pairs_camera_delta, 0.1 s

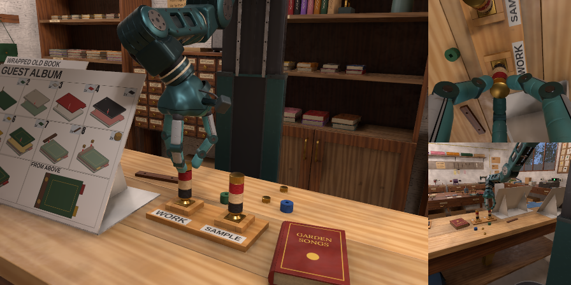R -54 36 653, -2 96 27, -96 6 -29, 22, tips 0 -19 153, 17 10 152, -17 10 153. Base. Camera 320, 3 -96 -27

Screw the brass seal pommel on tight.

position x=+0 y=+0 z=+0 rotation rx=-0.1 ry=+2.2 rz=+0.6 grip=-16 thumb thumb_x=+0 thumb_y=+10 thumb_z=-4 index index_x=-9 index_y=-6 index_z=-5 middle middle_x=+12 middle_y=-7 middle_z=-6 | base forward=+0 left=+0 turn_left=+0.0
